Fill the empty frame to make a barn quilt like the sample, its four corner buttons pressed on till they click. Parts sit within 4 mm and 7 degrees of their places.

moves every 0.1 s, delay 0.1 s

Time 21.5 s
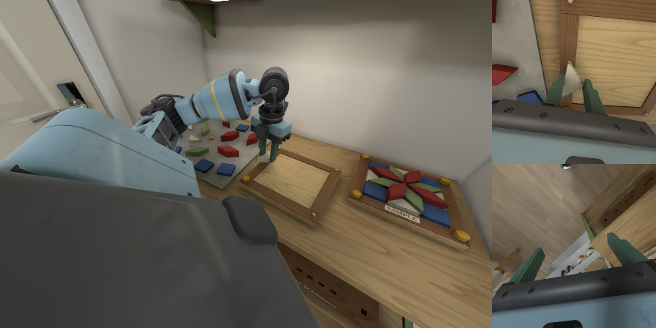C539 R574538223500600500463500593110e580503149 L520582359500600500574500433033e448553363 E568539

L506503498500494500500
L502501499500498500500
hold
hold
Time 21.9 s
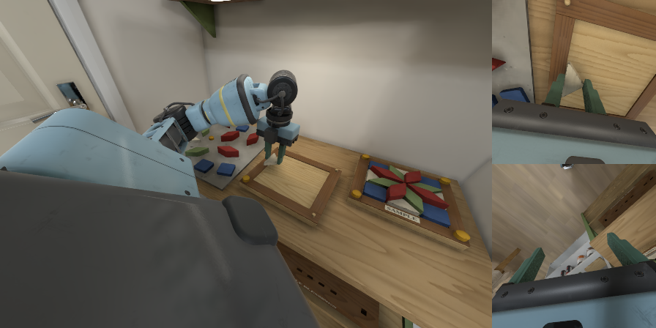C539 R574538223500600500463500593110e580503149 L523583358500600500580500440033e450555363 E568539

L501508501
L501516501
L501515501
L500508500500499500500
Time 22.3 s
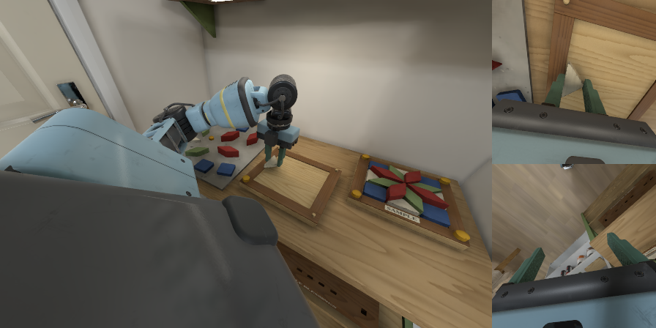C539 R574538223500600500463500593110e580503149 L523588358500600500580500440033e449555363 E568539

L500505501
L499504501
hold
hold
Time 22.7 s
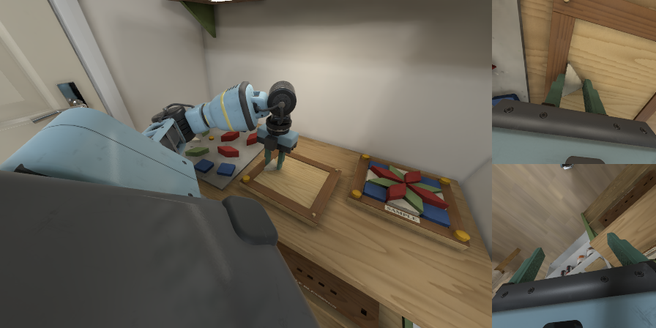C539 R574538223500600500463500593110e580503149 L523590359500600500580500440033e448555363 E568539

hold
L500501500500500500510
hold
hold
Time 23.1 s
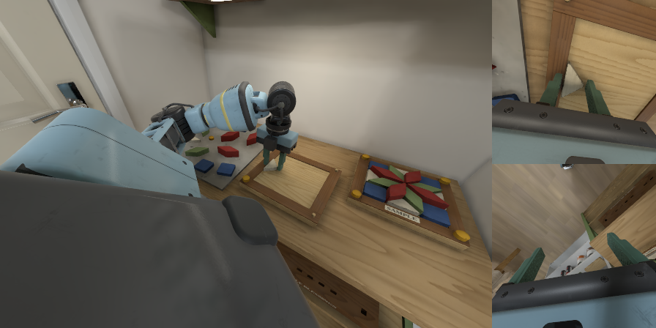C539 R574538223500600500463500593110e580503149 L523590359500600500580500440043e448555363 E568539

hold
L499494501500504500500
L497484502500510500500
L489481509500513500500
L475487521500514500500
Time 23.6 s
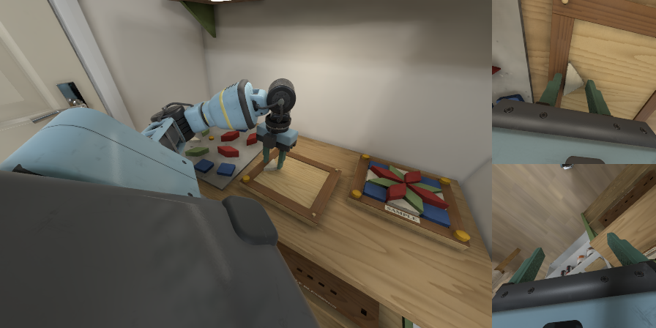C539 R574538223500600500463500593110e580503149 L522586359500600500574500433043e447553363 E568539

L464494530500515500492
L460497533500515500500e455442484
L461499533500515500500
L462499533500515500500
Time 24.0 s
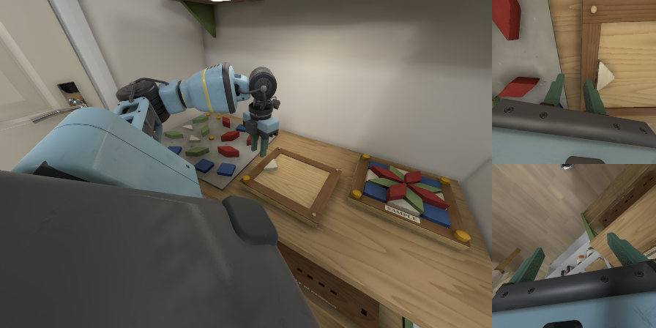C539 R574538223500600500463500593110e580503149 L507583372500600500558500419035e429531357 E568539

L461500533500515500500
L461500533500515500500
L460500533501515500500
L461500533501515500500
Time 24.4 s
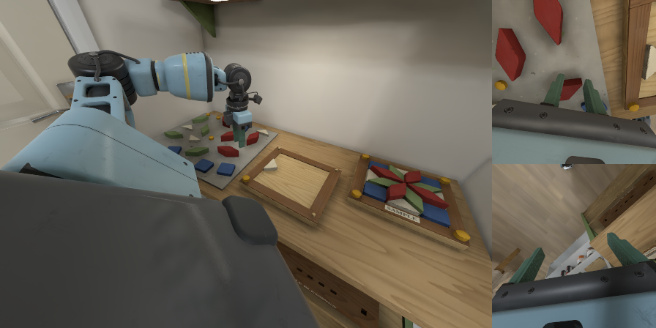C539 R574538223500600500463500593110e580503149 L489583386500600500539500408035e420520350 E568539

L461500534500515500500
L461500534500515500500
L464500531501515501500e494503497
L470501525501515501500
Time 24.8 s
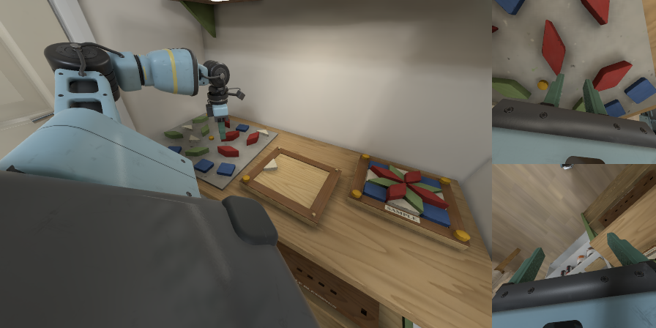C539 R574538223500600500463500593110e580503149 L472583401500600500518500402035e417519347 E568539

L477502519500514500500
L484503514500511500500
L491502508500507501500
L497501503
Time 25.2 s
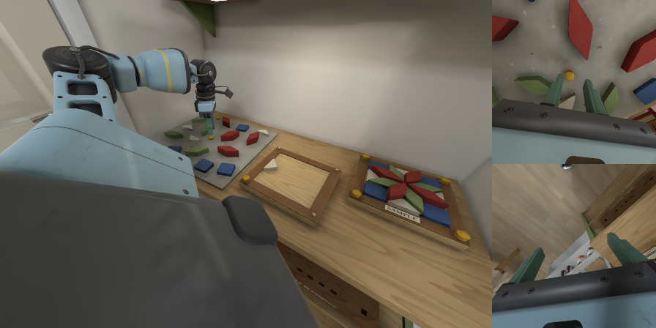C539 R574538223500600500463500593110e580503149 L463584408500600500499500400035e416521348 E568539

L500500500501501500500
hold
L500500500500500500500
L500506501
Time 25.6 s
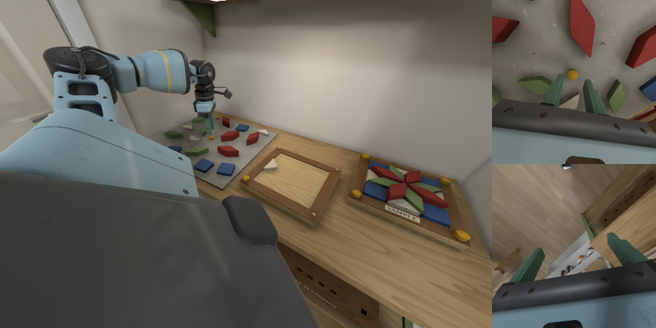C539 R574538223500600500463500593110e580503149 L463584409500600500498500400035e416520347 E568539

L499516502
L499520502
L500518501
L500512500
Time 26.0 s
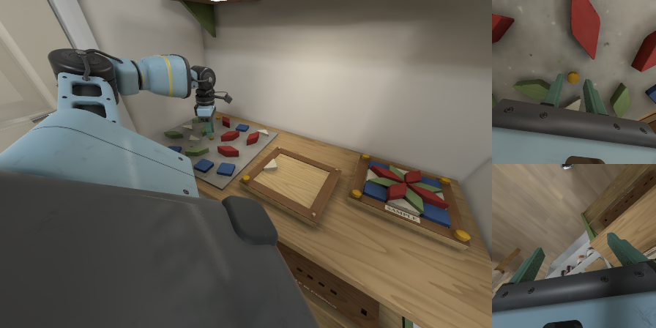C539 R574538223500600500463500593110e580503149 L463589409500600500498500400035e417522348 E568539

L500507500
L500503500
hold
L500500500500500500466
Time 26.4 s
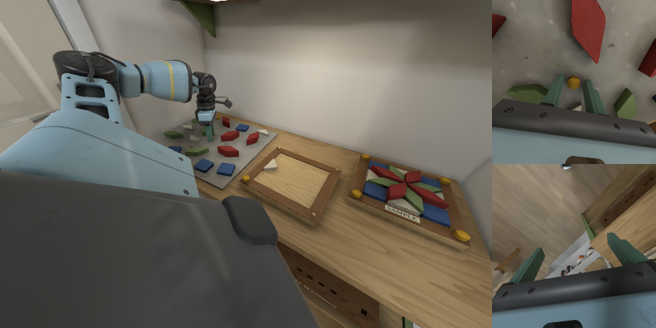C539 R574538223500600500463500593110e580503149 L463593409500600500498500400035e417522349 E568539

hold
hold
hold
hold
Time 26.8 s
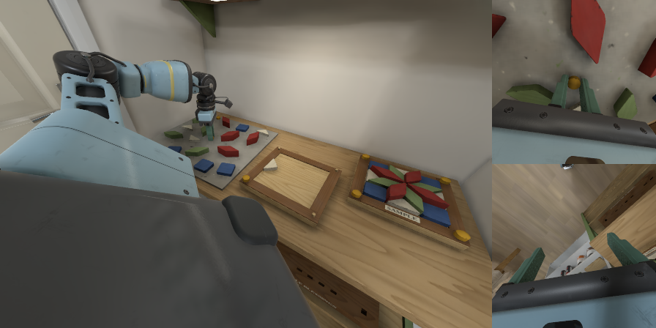C539 R574538223500600500463500593110e580503149 L463593409500600500498500400021e417522349 E568539

hold
L500488500
L503477499500501500500
L515474494500505500500
L529478489500509500500e505504505
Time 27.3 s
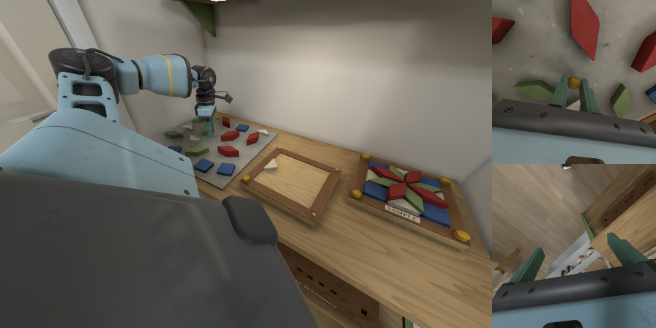C539 R574538223500600500463500593110e580503149 L465585408500600500495500400021e417521348 E568539

L540487485500511500500e510510510
L546496483500511500500e515514513
L548501482500511500500
L549500482500511500500
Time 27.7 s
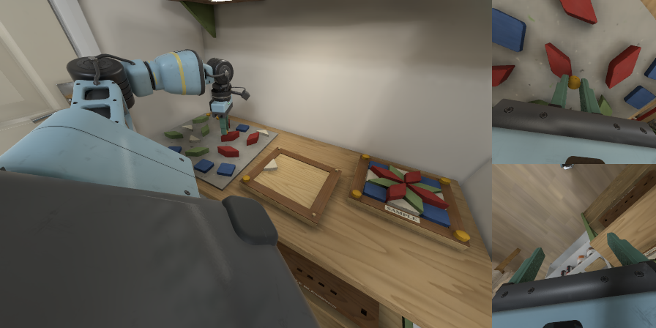C539 R574538223500600500463500593110e580503149 L484582401500600500478500402021e423526353 E568539

L549500482500511500500
L548500482500511500500
L548500482500511500500
L548500483500511500500
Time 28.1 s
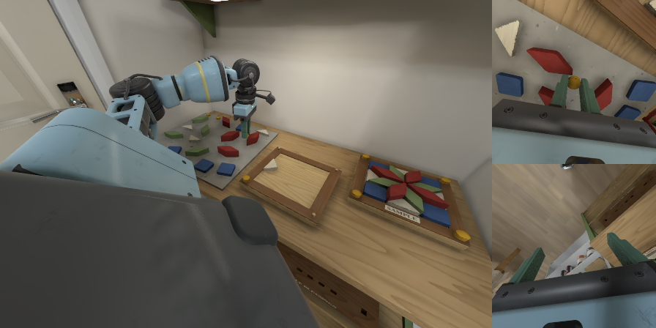C539 R574538223500600500463500593110e580503149 L505582394500600500463500407021e436541361 E568539

L549501483500511500500e548541510
L547502483500511500500e546526506
L541503485500511500500e537512503
L533506488500511500500e527506501
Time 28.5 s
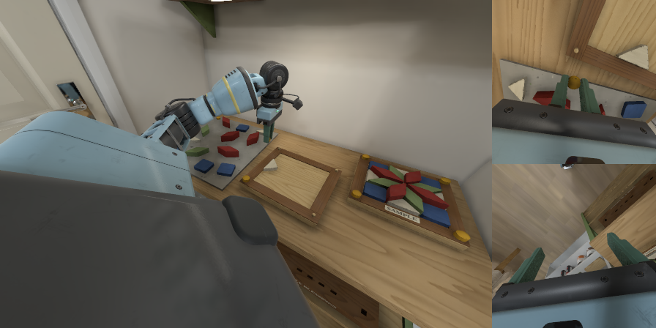C539 R574538223500600500463500593110e580503149 L525583386499600500448499415021e456554364 E568539

L522508492500510499500e517502501
L513509495500507499500
L506505498500504500500
hold
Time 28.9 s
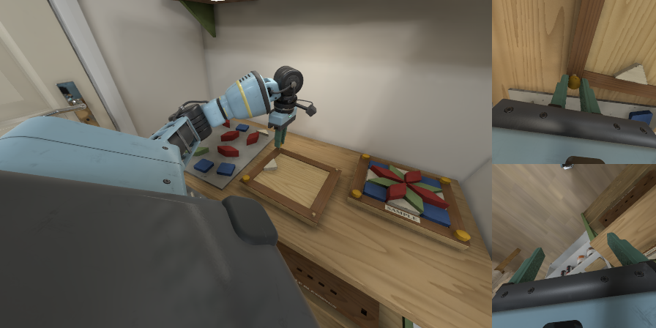C539 R574538223500600500463500593110e580503149 L532586384500600500439500421021e461555364 E568539

hold
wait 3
L499500500
hold
hold
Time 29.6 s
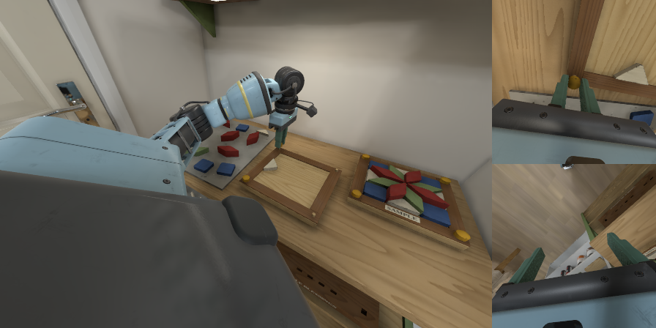C539 R574538223500600500463500593110e580503149 L532586384500600500438500421021e461555364 E568539

hold
L500502500
L500504499
L499506499
L500506500
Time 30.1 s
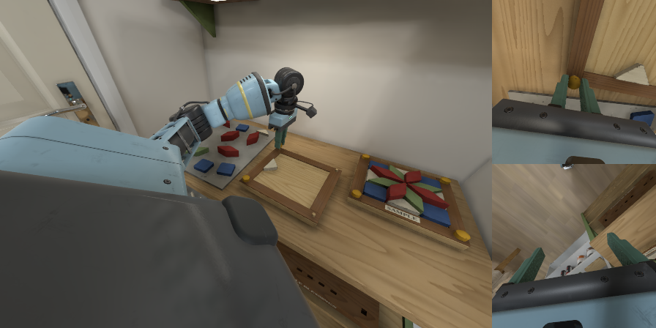C539 R574538223500600500463500593110e580503149 L532587384500600500438500421021e460555364 E568539

L500505500
L500505500
hold
hold
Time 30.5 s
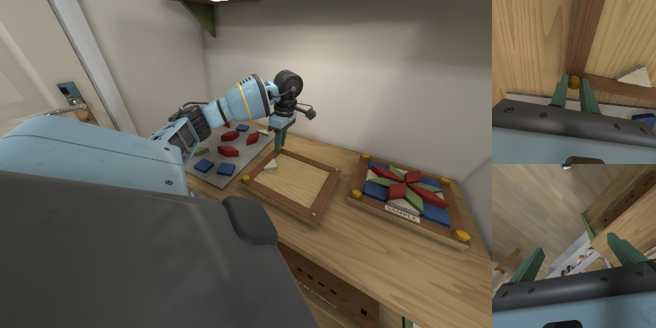C539 R574538223500600500463500593110e580503149 L532588384500600500438500421021e460555364 E568539

L500500501500500500500
hold
hold
L500501500
L500501500500500500510
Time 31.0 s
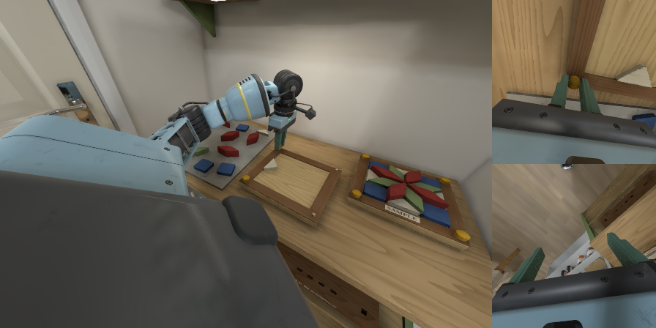C539 R574538223500600500463500593110e580503149 L532588384501600500438500421021e460555364 E568539

L500501500500500500509
hold
hold
L500499500
L499495500
